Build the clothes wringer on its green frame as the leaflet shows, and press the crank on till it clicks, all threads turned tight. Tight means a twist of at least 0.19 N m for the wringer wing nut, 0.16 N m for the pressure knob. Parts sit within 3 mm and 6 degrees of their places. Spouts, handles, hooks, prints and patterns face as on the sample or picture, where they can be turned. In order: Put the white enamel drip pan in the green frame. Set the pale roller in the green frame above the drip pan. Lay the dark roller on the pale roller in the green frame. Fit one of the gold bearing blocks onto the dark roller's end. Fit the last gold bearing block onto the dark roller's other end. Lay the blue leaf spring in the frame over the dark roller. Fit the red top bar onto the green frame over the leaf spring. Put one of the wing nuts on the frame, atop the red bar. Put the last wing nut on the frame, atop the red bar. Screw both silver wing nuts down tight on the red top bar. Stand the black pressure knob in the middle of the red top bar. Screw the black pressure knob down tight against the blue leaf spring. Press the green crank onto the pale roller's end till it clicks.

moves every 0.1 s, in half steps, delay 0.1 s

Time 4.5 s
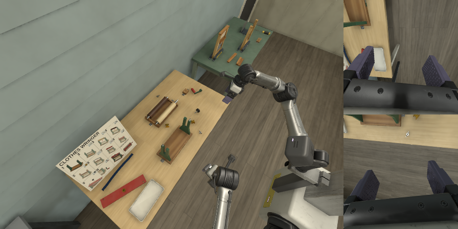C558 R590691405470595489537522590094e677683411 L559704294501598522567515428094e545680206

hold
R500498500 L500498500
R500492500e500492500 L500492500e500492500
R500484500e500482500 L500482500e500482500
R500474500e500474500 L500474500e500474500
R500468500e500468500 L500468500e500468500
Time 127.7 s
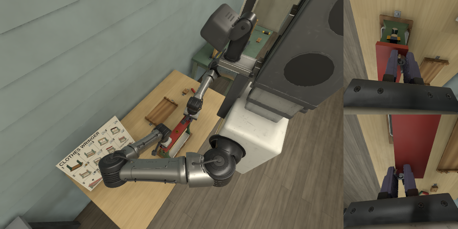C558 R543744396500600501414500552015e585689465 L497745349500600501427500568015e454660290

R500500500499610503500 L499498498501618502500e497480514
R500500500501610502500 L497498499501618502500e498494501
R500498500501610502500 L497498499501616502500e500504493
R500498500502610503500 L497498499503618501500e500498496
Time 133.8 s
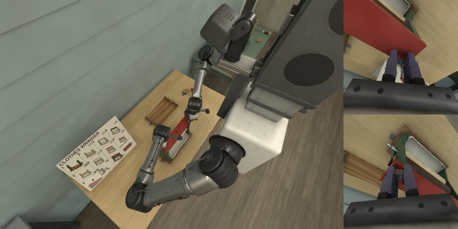C558 R543744396500600500512500401015e565668469 L497745349501600500474500403016e476699270

R500500500499618503500 L499500498500614500500
R500500500498618501500 L499500498503614501500
R500500500498616501500 L499500498503614501500
R500500500499618503500 L499500498501614502500
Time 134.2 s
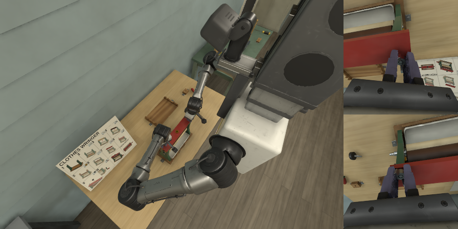C558 R543744396500600501434500425015e574678468 L497745349500600500412500453015e470692272

R500500500499618503500 L499500498501614502500e472460515
R500500500499618503500 L499500498501614502500
R500500500499616503500 L499500498501614502500
R500500500499616503500e531534486 L499500498501614502500
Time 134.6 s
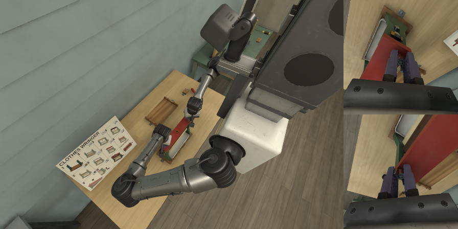C558 R543744396500600501400500498015e582687466 L497745349500600500405500531015e464684275

R500500500501618502500 L499500498501614502500
R500500500501618502500 L499500498501614502500
R500500500499618503500 L497498499501614502500e480458521
R500500500501618502500 L497498499501614502500
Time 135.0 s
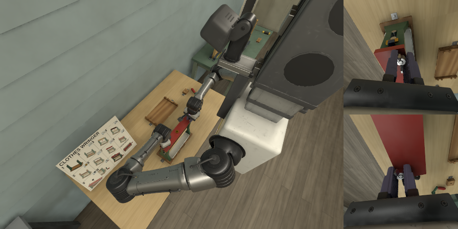C558 R543744396500600501432500573015e589694463 L497745349500600500457500590015e460677279

R500500500502618503500 L497498499503614501500
R500500500502618503500 L497498499503614501500
R500500500501616502500 L497498499503614501500e484456528
R500500500501616502500 L498498501503614501500
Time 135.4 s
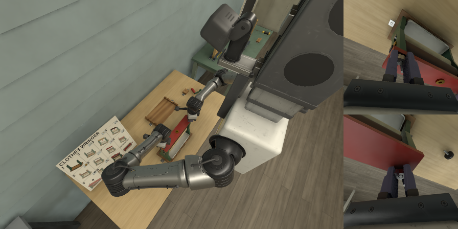C558 R543744396500600500509500600015e596702457 L497745349501600500536499593015e457669284

R500500500501616502500e520522479 L498498501503614501500
R501500502501618502500e507506493 L498498501503614501500
R501500502501616502500e504502495 L498498501503614501500
R501500502501616502500e502500499 L498498501503614501500
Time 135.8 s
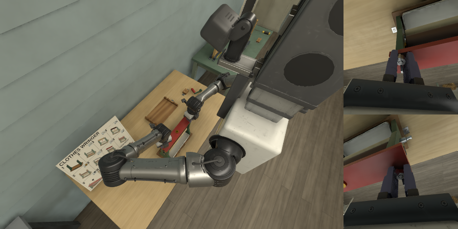C558 R543744396500600500579500561015e601707453 L497745349501600500592499539015e454660291

R501500502501618502500e500500500 L498498501503614501500
R501500502501618502500 L500498500503614501500
R501500502503610501500 L500498500503606501500
R503500501503572501500e518518475 L500498500502570499500
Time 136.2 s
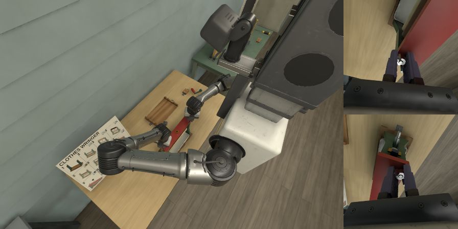C558 R542744396500600500598500482015e602709451 L497745349501600500592499460015e453651299

L500498500500528500500
R503500501500504500500
hold
hold
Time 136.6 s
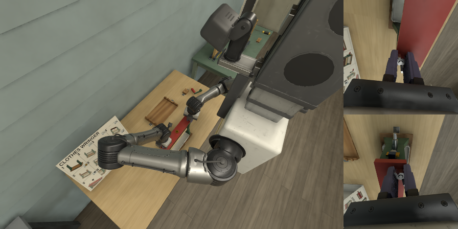C558 R542744396500600500592501461015e604711448 L497745349501600500581500441015e453647302

R503500501500498500529 L500498500500500500529
hold
hold
hold
hold
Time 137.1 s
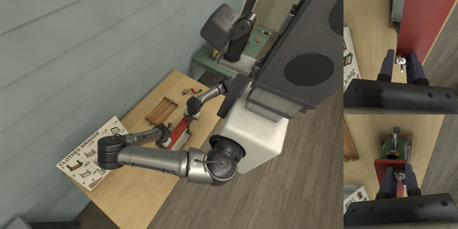C558 R543745396500600500592500461024e605711448 L497745348501600500581500441031e453647302

hold
hold
hold
R500500500500492500500 L501500502500492500500
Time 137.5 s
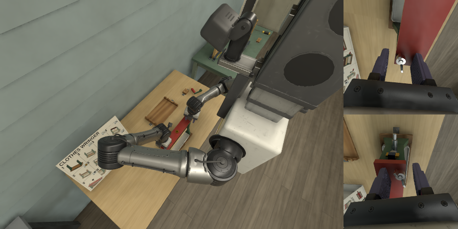C558 R543745396500600500592501461044e605711448 L497745349501600500581500441044e453647302

R500500500500454500500 L500500500500454500500
R498500501502412499500 L500500500499412498500
R498500501502388499500 L500500500499388498500
R500500500499384498500 L500500500500384500500
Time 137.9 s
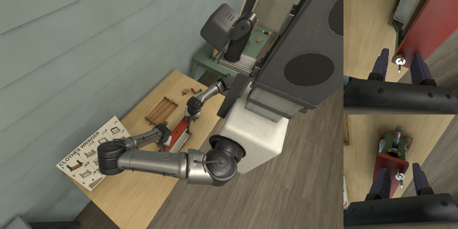C558 R543745396500600501600500501044e602708451 L497745349501600500598499478044e453650299

R500498500499384498500 L500500500500384500500
R500498500499384498500e463460535 L500500500500384500500
R498500501500384500500 L500500500499382498500
R500500500502386499500 L500500500499384498500
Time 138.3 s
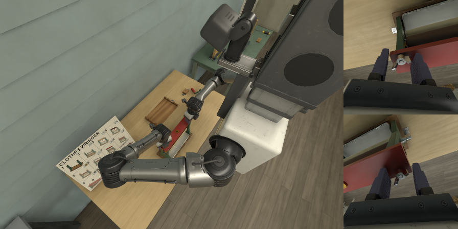C558 R543745396500600501566500575044e595700458 L497745349501600501582499558044e454660290

R501500497501384497500 L500500500498384501500
R499500498499384498500 L500502500498384501500
R498500501499384498500e464458522 L501502502500384500500
R500498500500384500500 L500500500499384498500
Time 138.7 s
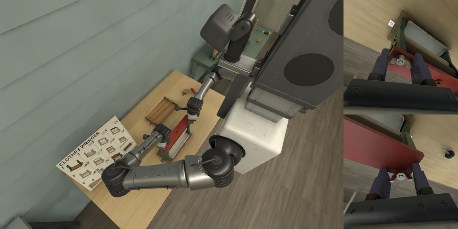C558 R543745396500600501491499600044e588693463 L497745349500600501513499599044e457669283

R498498501502384499500 L499500498499384498500
R500500500501384497500 L500500500500384500500e516534481
R500500500501384497500 L500500500500384500500
R499500498499384498500e462458511 L498500501500384500500
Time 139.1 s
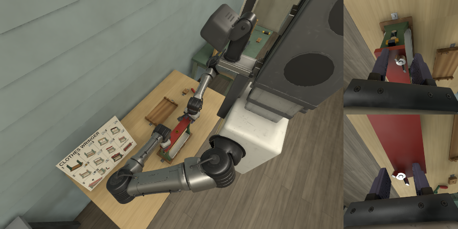C558 R543745396500600501420499560044e581685467 L497745349500600501436499577044e461677278

R500500500499384498500 L500500500497384499500
R500500500502384499500 L502500499497384499500
R500498500502384499500 L500500500499384498500
R499498498501384497500e454454502 L502502499500384500500
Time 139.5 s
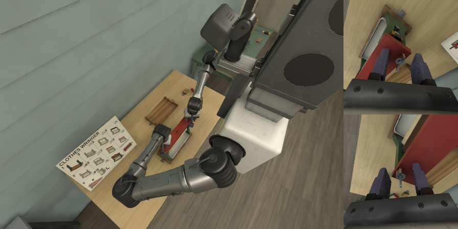C558 R543745396499600501402499483044e573677468 L497745349500600500400500505044e465685275

R498500501501384497500 L500500500500382500500e525534487
R498500501499384498500 L501500502500384500500
R500500500499384498500e451448492 L500500500500384500500
R502500499502384499500e459462490 L502502499499384498500
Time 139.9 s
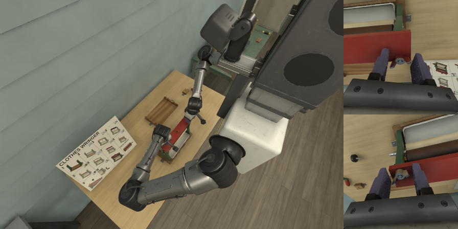C558 R543745396499600500446500416044e564668468 L497745349500600500429500430044e470692271

R500500500502384499500e484484496 L500500500499382498500
R502500499501384497500e496498498 L500500500497384499500
R500500500501384497500e497498499 L501500502498384501500
R497500499502392499464e497500499 L500500500500392500464
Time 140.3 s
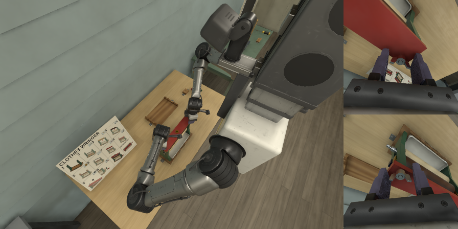C558 R543745396500600501525501403044e559663467 L497745349501600500504500400044e477700269

R500500500500430500500 L500502500500428500500
R500502500500480500500e508508502 L500504500500478500500
R500502500500542500500 L498502501500542500500
R500502500500588500500 L499500498501590502500
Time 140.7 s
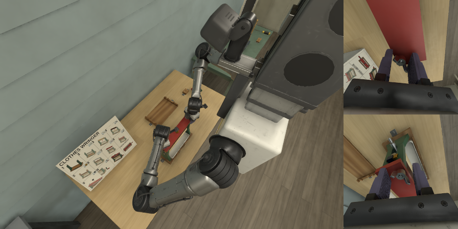C558 R543745396500600501558501419044e559663467 L497745349501600500541500409028e483705268

R501500502498612501500 L499498498501614502500e458460507
R502500499499618503500 L500498500500618500500
R500500500499618503500 L500498500500616500500
R500500500499618503500 L500498500500616500500
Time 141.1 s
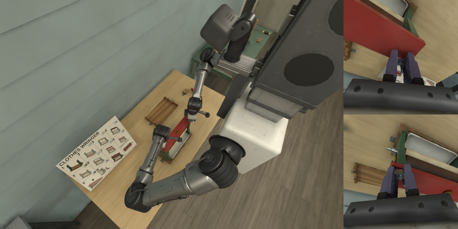C558 R543745396500600501484501401016e568672469 L497745349501600500464500407015e475698270

R500500500498618501500 L499498498501616502500e467458511
R500500500498618501500 L499498498503616501500
R500500500499618503500 L499498498503616501500
R500500500499618503500e533536489 L499498498501618502500
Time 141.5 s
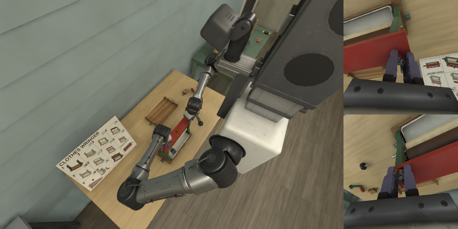C558 R543745396500600501416500446015e577681468 L497745349500600500407500463015e469691272

R500500500499618503500 L499498498501618502500
R499500498499618503500 L499498498500616500500e474458518
R499500498499616503500 L499498498501616502500
R499500498499616503500 L499498498501616502500
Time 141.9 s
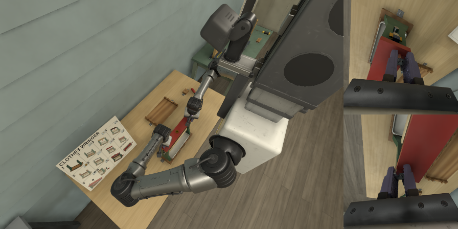C558 R543745396500600501403500526015e584689465 L497745349500600500410500543015e464683276

R500500500499618503500 L499498498501618502500
R500500500499618503500 L497498499501616502500
R500500500501616502500 L497498499501616502500e480456524
R500500500502618503500 L497498499501616502500
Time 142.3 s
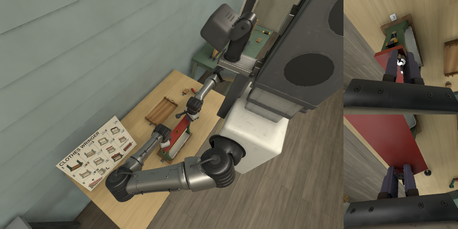C558 R543745396500600500454500589015e592697461 L497745349501600500471500596015e460676280

R500500500502618503500 L497498499503616501500
R500500500501618502500 L497498499503618501500
R500500500501616502500e530536468 L498498501503618501500
R500500500501616502500e517520482 L498498501503616501500
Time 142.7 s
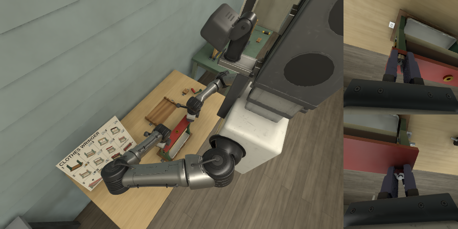C558 R543745396500600500535500594015e599705455 L497745349501600500551499586015e456667285

R501500502501618502500e502504496 L498498501503616501500
R501500502501618502500e500498500 L498498501503616501500e490450537
R501500502501618502500e502502496 L498498501503616501500
R501500502501618502500e506506494 L498498501503618501500
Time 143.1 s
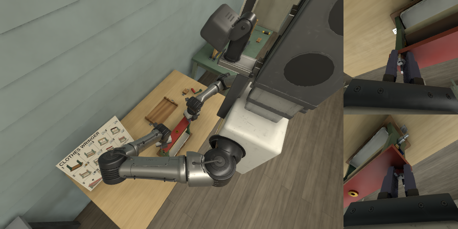C558 R543745396500600500593500537015e601707452 L497745349501600500598499521015e454658292

R501500502501618502500 L498496501503618501500
R501500502501610502500 L500496500503610501500
R503500501500570500500e519518477 L500496500502570499500
R503500501500528500500 L500496500500528500500
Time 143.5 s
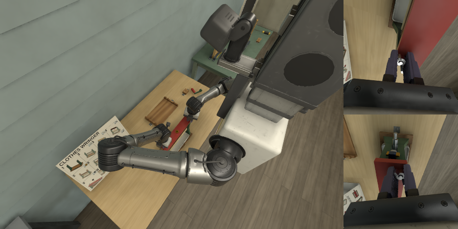C558 R542745396500600500591500460015e604712448 L497745349501600501584500445015e453649301

hold
hold
R503500501502498499529 L500496500500498500529
hold
hold
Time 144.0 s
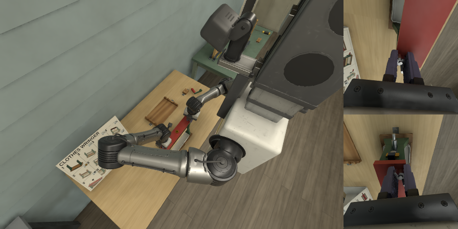C558 R542745396500600501589500454015e605712447 L497745349501600501581500441015e453647303

R504500502500498500500
R500500500
hold
hold
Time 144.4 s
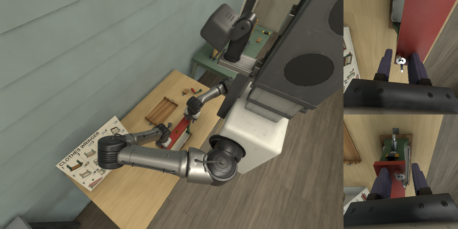C558 R543745396500600500589501455044e605712447 L497745348501600501581500441038e453647302

hold
R500500500500492500500 L501500502500498500500
R500500500500454500500 L501500502500480500500
R500498500500412500500 L500500500500460500500
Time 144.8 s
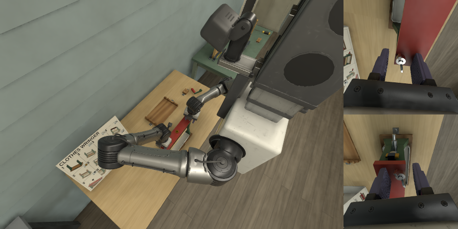C558 R543745396500600500591500460044e605712447 L497745349501600500582500443044e453647303

R498498501500388500500 L500500500500448500500
R498500501501384497500 L500500500499446498500
R500500500501384497500 L500502500499446498500
R499498498499384498500e463460535 L500500500500446500500
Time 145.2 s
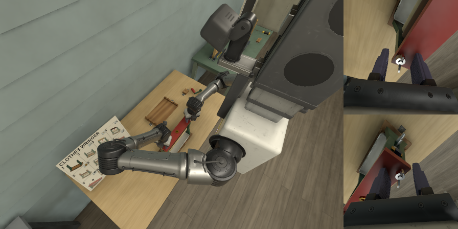C558 R543745396500600501594499535044e599705454 L497745349501600501597499476044e453651299

R500498500499384498500 L500500500500446500500
R499500503500384500500 L500500500500446500500
R500500500500382500500 L499500498500446500500
R501500497499382498500 L500500500500448500500
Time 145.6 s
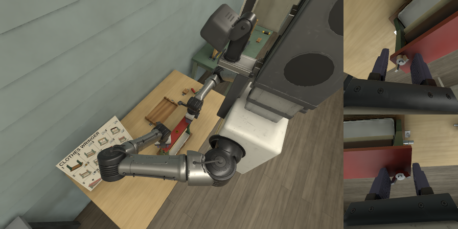C558 R543745396499600501537499593044e592697461 L497745349501600501599499514044e453655294

R499498498501384497500e461460521 L500500500500448500500
R498500501501384497500 L500500500500446500500
R498500501499384498500 L500500500500446500500
R499500498499384498500 L500500500500446500500
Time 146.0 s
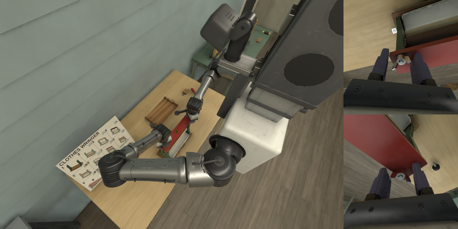C558 R543745396500600501457499590044e585690465 L497745349501600501586499550044e454660290

R499498498500384500500e462460514 L500500500499448498500
R500500500500384500500 L500500500499448498500
R501500502501384497500 L500500500500448500500
R500500500501384497500 L500500500500446500500
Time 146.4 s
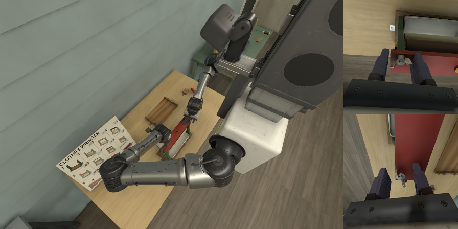C558 R543745396499600501404499529044e578682468 L497745349501600501562499579044e455664287

R499498498501384497500e455456504 L500500500498446501500
R499498498500384500500 L500500500498446501500
R500500500500384500500 L500500500500448500500
R500500500501384497500e451450497 L500500500500448500500
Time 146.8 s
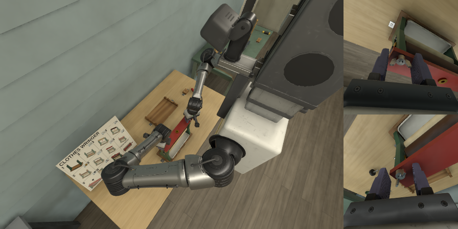C558 R543745396499600501414499449044e569673469 L497745349500600501527499596044e457668284

R500500500501384497500 L500500500500446500500
R498498501501384497500e461460493 L500500500500446500500
R500500500501384497500e476476496 L500502500500446500500
R499500498502384499500e486488497 L502502499499448498500
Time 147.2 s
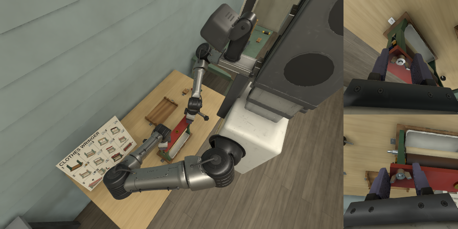C558 R543745396500600501479501402044e560664468 L497745349500600501489499599044e458672281

R500500500500384500500e493494497 L500500500500448500500
R502500499499392498463e505504501 L500500500500450500463
R500502500502430499500e511514503 L500500500500468500500
R500502500502478499500 L500502500
